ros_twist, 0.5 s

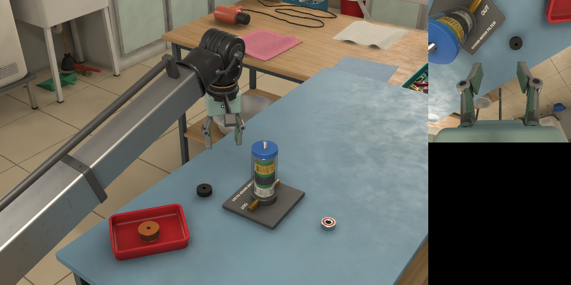R 980 -21 163, 6 7 -100, -77 64 0, 56. Base. Camera 219 -646 788, 64 55 -54, 63 -77 -4

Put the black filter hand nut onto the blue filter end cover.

twist: {linear: {x: -0.029, y: 0.063, z: -0.110}, angular: {x: -0.12, y: 0.06, z: 0.67}}
gripper: {position: 0.056}
cmd_vel: {linear: {x: 0.000, y: 0.000}, angular: {z: 0.000}}
